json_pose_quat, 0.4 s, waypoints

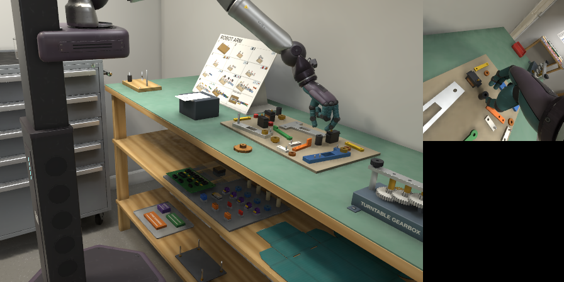R 627 -431 925, 0 0 -100, 35 -94 0, 27, tips 15 26 124, 24 68 125, 6 68 125, -10 40 66, -21 39 60. Base. Camera -315 -1199 1301, 53 77 -36, 83 -55 4
{"arm": {"position": [0.627, -0.431, 0.925], "rotation": [0.001, 0.984, 0.179, 0.001], "gripper": 0.027, "thumb": [0.015, 0.026, 0.124], "index": [0.024, 0.068, 0.125], "middle": [0.006, 0.068, 0.125], "ring": [-0.010, 0.040, 0.066], "little": [-0.021, 0.039, 0.060]}, "base": [0.000, 0.000, 0.000]}

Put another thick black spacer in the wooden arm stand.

{"arm": {"position": [0.627, -0.429, 0.886], "thumb": [0.016, 0.025, 0.124]}}
